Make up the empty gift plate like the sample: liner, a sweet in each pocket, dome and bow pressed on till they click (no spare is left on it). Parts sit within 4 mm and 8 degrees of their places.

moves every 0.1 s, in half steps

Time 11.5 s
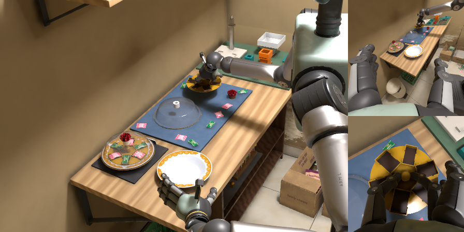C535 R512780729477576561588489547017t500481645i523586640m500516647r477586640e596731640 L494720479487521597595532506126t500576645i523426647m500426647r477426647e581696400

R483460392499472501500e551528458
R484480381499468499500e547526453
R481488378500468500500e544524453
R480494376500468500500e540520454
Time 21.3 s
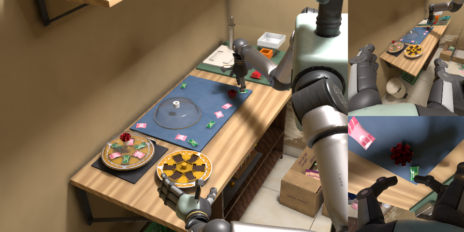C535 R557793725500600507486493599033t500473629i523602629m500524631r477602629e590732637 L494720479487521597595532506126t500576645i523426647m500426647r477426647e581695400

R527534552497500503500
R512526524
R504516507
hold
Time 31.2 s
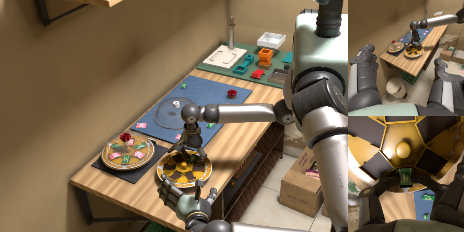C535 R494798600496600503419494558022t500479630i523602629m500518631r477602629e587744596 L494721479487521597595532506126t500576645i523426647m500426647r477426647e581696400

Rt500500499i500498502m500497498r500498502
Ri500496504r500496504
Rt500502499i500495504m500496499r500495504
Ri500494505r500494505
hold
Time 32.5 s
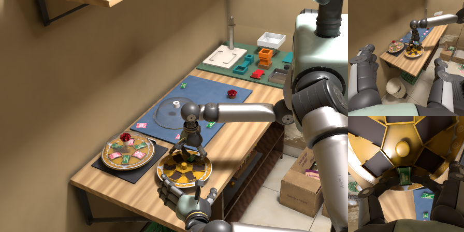C535 R494797600496600503419494558021t500479629i523592638m500517631r477592638e587744596 L494721479487521597595532506126t500576645i523426647m500426647r477426647e581696400

hold
R503504500500502500500
R503508500t500502499
R503506503499502501500t500501500m500499500
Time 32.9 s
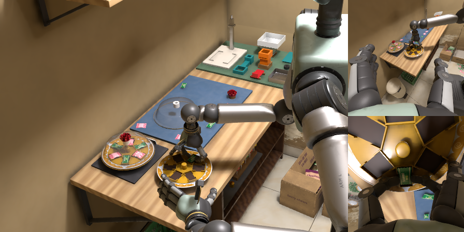C535 R494798599496600503419494559021t500479629i523591638m500517631r477591638e587744596 L494721479487521597595532506126t500576645i523426647m500426647r477426647e581696400

R503502503t500499500m500501500
hold
Rt500498500m500502500
Rt500496500i500505496m500506500r500505496
Rt500496500i500508494r500508494
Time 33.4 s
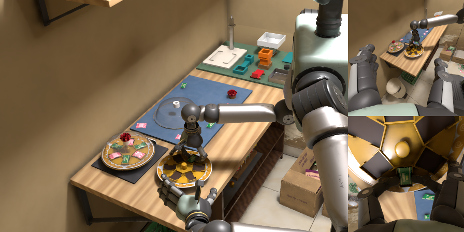C535 R494798600495600503419494559025t500477629i523592638m500519631r477592638e587744596 L494721479487521597595532506126t500576645i523426647m500426647r477426647e581696400

Rt500498500i500509493m500504499r500509493
Ri500506495r500506495
Ri500504497r500504497
hold
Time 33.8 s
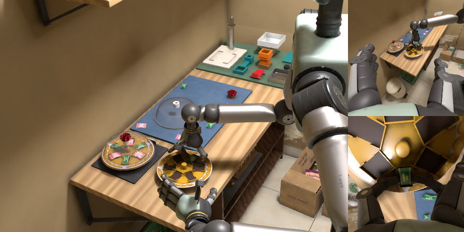C535 R494798600495600503419494559031t500475629i523602630m500523631r477602630e587744596 L494721479487521597595532506126t500576645i523426647m500426647r477426647e581696400

hold
Ri500501499r500501499
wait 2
R500500500
R499500499500502500500t500502500m500498500
Rt500505500m500495500
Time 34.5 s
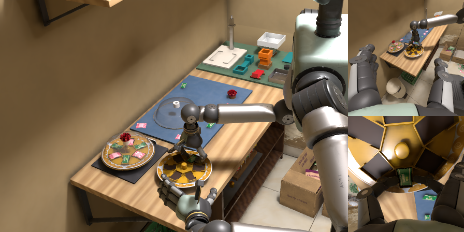C535 R494798599495600503420495560029t500476629i523601631m500522630r477601631e587744596 L494721479487521597595532506126t500576645i523426647m500426647r477426647e581696400

hold
Rt500504500m500495500
Rt500503500m500495500
Rt500503500m500495500
R503500500t500499499i500501499m500498499r500501499
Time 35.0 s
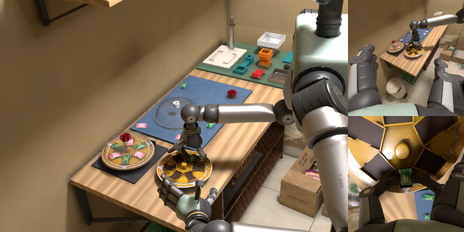C535 R494798599495600503420494560021t500479629i523601631m500518631r477601631e587744596 L494721479487521597595532506126t500576645i523426647m500426647r477426647e581696400

Rt500500499i500499501m500497498r500499501
Ri500497502r500497502
Rt500502499i500497502m500496498r500497502
Ri500498502r500498502
Ri500495504r500495504
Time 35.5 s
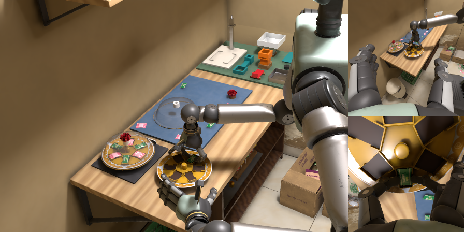C535 R494798599495600503420495560021t500479629i523598633m500517631r477598634e587744596 L494721479487521597595532506126t500576645i523426647m500426647r477426647e581696400

hold
Ri500497502r500497502
R501492501
R501486501i500499500r500499500
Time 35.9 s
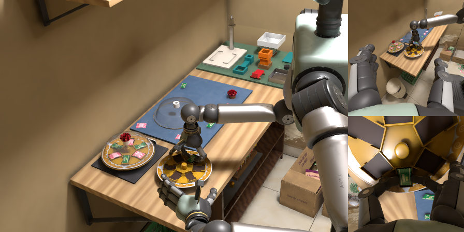C535 R494797599496600503420495560021t500479629i523593637m500517631r477593637e587744596 L494721479487521597595532506126t500576645i523426647m500426647r477426647e581696400

R501488501i500498501r500498501
hold
hold
hold
R503504500
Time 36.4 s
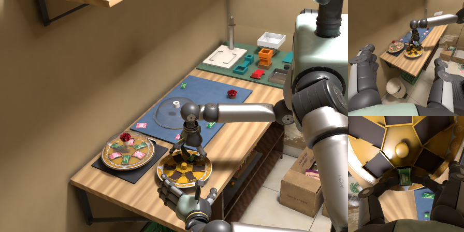C535 R494796599495600503420494560021t500479629i523592637m500517631r477592637e587744596 L494721479487521597595532506126t500576645i523426647m500426647r477426647e581696400

R504510502m500497499
R504508502t500501500m500499500
Rt500499500m500501500
hold
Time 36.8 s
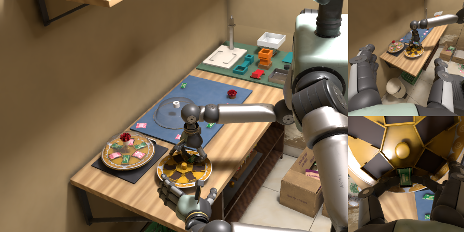C535 R494798599495600503420494560021t500479629i523592637m500517631r477592637e587744596 L494721479487521597595532506126t500576645i523426647m500426647r477426647e581696400

Rt500498500m500502500
Rt500496500i500505496m500505500r500505496
Ri500508494m500505500r500508494
Ri500508494m500504500r500508494
